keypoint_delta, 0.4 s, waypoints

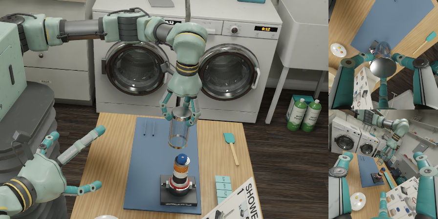R -133 556 591, 52 12 84, 85 0 -53, 142, tips 0 -82 147, 71 41 147, -71 41 147. L 96 657 871, 0 100 0, 37 0 93, 51, tips 0 33 146, 28 -17 146, -31 -17 146. Camera 899, 4 59 81, 100 -7 0

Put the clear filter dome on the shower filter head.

R500500501499500499499499499 L507469440448499483554499516t500479492i475515488m528516487
